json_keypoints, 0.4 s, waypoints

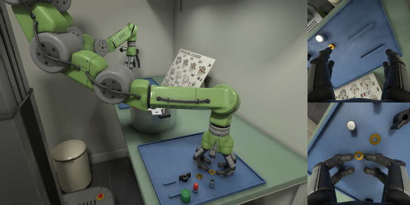R 541 -390 3, 1 0 -100, -72 69 -1, 22, tips 18 -19 131, 18 19 130, -18 19 130, -18 -18 131. L 474 509 144, 0 0 -100, 59 81 0, 126, tips 19 74 147, 18 -74 147, -18 -74 147, -18 75 147. Base. Camera 205 -788 465, 28 87 -41, 95 -31 -1
{"right": {"points": [540.7, -390.2, 123.2, 556.6, -405.0, 3.3, 526.3, -375.9, 3.1], "thumb": [18.4, -18.9, 130.6], "index": [18.4, 19.1, 130.3], "middle": [-18.4, 19.0, 130.4], "ring": [-18.4, -18.4, 130.6]}, "left": {"points": [474.4, 508.7, 263.6, 517.0, 567.6, 143.5, 430.9, 449.6, 143.8], "thumb": [18.7, 73.9, 147.0], "index": [18.4, -73.9, 146.8], "middle": [-18.4, -73.9, 146.6], "ring": [-18.4, 74.5, 146.9]}, "base": [0.0, 0.0, 0.000]}

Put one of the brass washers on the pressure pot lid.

{"right": {"points": [539.8, -390.1, 119.4, 551.6, -400.8, -0.6, 529.2, -379.3, -0.7], "thumb": [18.4, -15.3, 130.6], "index": [18.4, 11.5, 130.3], "middle": [-18.4, 11.3, 130.4], "ring": [-18.4, -10.7, 130.6]}, "left": {"points": [474.8, 508.2, 263.8, 517.4, 567.2, 143.6, 431.3, 449.1, 144.0], "thumb": [18.6, 73.8, 147.0], "index": [18.4, -73.6, 147.1], "middle": [-18.4, -73.5, 146.8], "ring": [-18.4, 74.4, 147.0]}, "base": [0.0, -0.1, 0.000]}
